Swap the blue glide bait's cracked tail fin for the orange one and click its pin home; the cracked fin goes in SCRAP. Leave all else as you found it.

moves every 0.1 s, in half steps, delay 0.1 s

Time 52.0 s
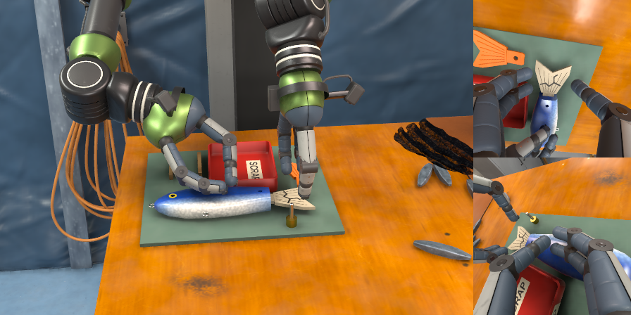C528 R493617453561555442421538453000t500489645i512509647m488504645e450545548 L519618455500600500512500401050t500534645i512467647m488467646e551550551

Rm500530508
Rm500531508
Rm500532508
Rm500533508 L502502500
Rm500534507 L502506500
L504512500500502500500
Rm500535507 L504518500
Rm500536507 L504522500500504500500
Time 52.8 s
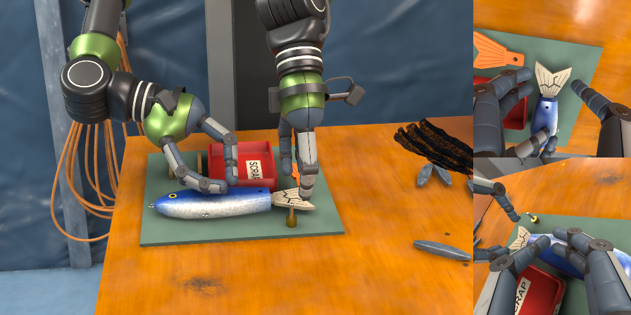C528 R493617453561555443421538453001t500489645i512509647m488506645e450545548 L519619455500600500512500401050t500534645i512467647m488467646e551550551

L502522500
Rm500537507 L502518500
L500512498
Rm500538507 L500508498
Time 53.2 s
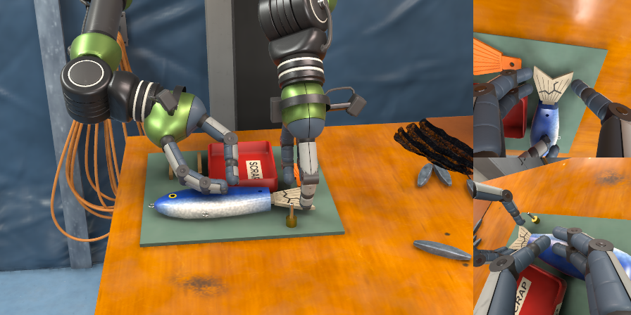C528 R493617453561555443421538453001t500489645i512509647m488506645e450545548 L520623455500600500510500400050t500534645i512467647m488467646e551550550

hold
Rm500539507
hold
Rm500540507
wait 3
Rm500540507
hold
Rm500541507
hold
hold
Lt500495500i500505500m500505500
L500502498
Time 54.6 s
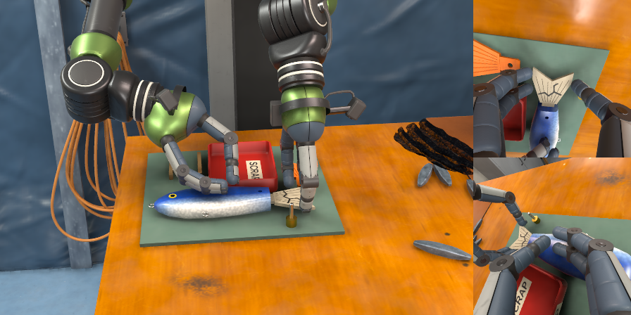C528 R493617453561555443421538453002t500489645i512509647m488507645e450545548 L520623455500600500510500401050t500534645i512467647m488467646e551550550

Rm500542507 Lt500495500i500505500m500505500
Lt500501500i500501500m500505500
Lt500501500m500505500
Lt500497500i500502500m500501500
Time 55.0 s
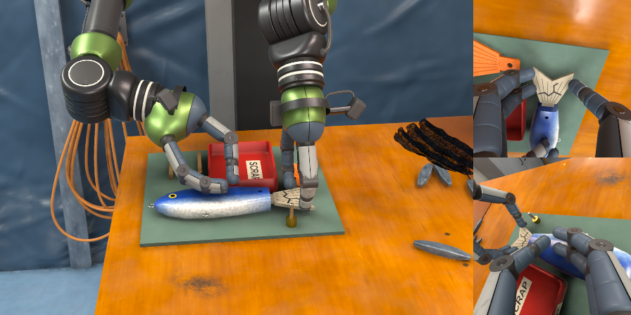C528 R493617453561555443421538453002t500489645i512509647m488507646e450545548 L520623455500600500510500401042t500531645i512470647m488473647e551550550

Rm500542506 Lt500493499i500505499m500503499
hold
Rm500543506 Lt500494499i500505499m500504499
Lt500495499i500505499m500504499
Lt500495499i500505499m500505499
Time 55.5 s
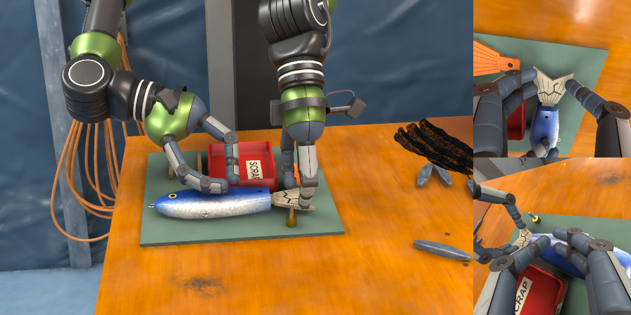C528 R493617453561555443421538453002t500489645i512509647m488508646e450545548 L520623455500600500510500401035t500526645i512473646m488475646e551550550

Lt500494498i500506499
Lt500493498i500507499m500506499
L504504500t500492498
Rm500543506 L508504499t500491498i500508499m500507499
L514504500
L518504500
Rm500544506 L520504502
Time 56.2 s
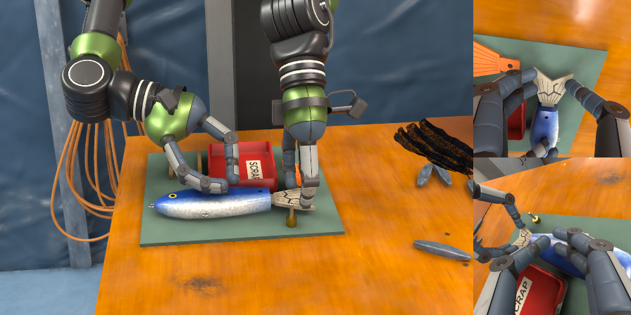C528 R493617453561555443421539453002t500489645i512509647m488508646e450545548 L521623455500600500510500400035t500526645i512473647m488474646e551550550

hold
L510506501
hold
hold
